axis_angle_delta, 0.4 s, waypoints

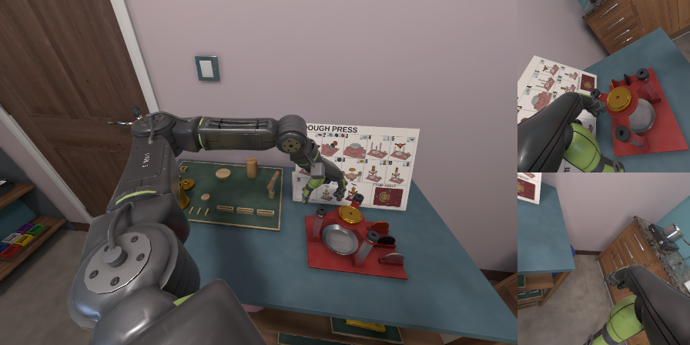R 422 -295 252, 0 0 -100, 100 0 0, 96, tips 15 -12 123, 21 106 124, 4 106 125, -13 107 122, -28 104 102. L 454 255 183, -1 0 -100, -89 46 1, 83, tips 15 1 124, 24 -96 126, 6 -97 125, -10 -40 66, -21 -39 60. Base. Head 51 38. Camera 76 67 574, 50 61 -62, 77 -63 0

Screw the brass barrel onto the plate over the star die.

right position: 0.0 0.0 0.0
left position: -9.3 13.6 -0.3; rotation: 0.20 0.97 -0.13 0.4; gripper: 8.2; thumb: 0.0 0.0 0.0; index: 0.0 0.1 0.0; middle: 0.0 0.2 0.0; ring: 0.0 0.0 0.0; little: 0.0 0.0 0.0
base: 0.0 0.0 0.0
